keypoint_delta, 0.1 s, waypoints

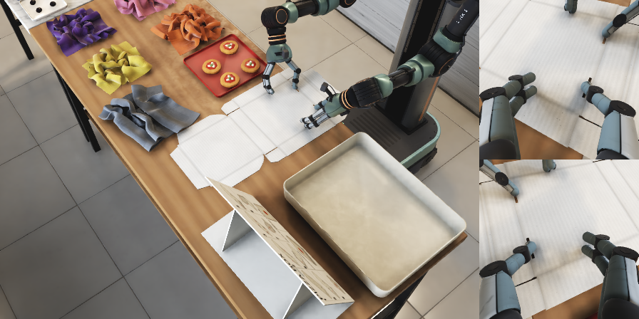R 113 1312 1196, 11 76 -64, -95 -11 -30, 72, tips 0 -45 145, 12 44 146, -12 44 147. L 204 1312 1075, -60 76 27, 53 11 84, 70, tips 0 43 146, 12 -44 147, -12 -43 147. Base. Camera 2133, -2 82 56, 100 3 0

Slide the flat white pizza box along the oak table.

R514500514505500502496501499t500498501i500500500m500499499 L513500513504500505499501498t500503500i500499500m500501500 B500500500
